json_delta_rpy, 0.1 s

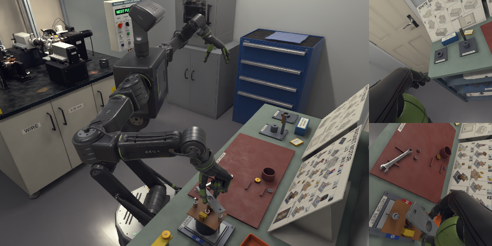R 363 -528 158, -4 -35 -94, 66 70 -29, 15, tips 15 27 124, 15 68 125, 7 45 63, -10 43 56, -22 42 51. L 333 302 306, 0 0 -100, -100 0 0, 96, tips 15 12 123, 21 -106 124, 4 -106 125, -13 -107 122, -28 -104 102. Base. Camera 376 -1083 775, -13 84 -53, 99 15 -1

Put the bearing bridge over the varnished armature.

{"right": {"position": {"x": -1.3, "y": 0.1, "z": -0.5}, "rotation": {"roll": 1.0, "pitch": -2.8, "yaw": 2.6}, "grip": 0.00}}
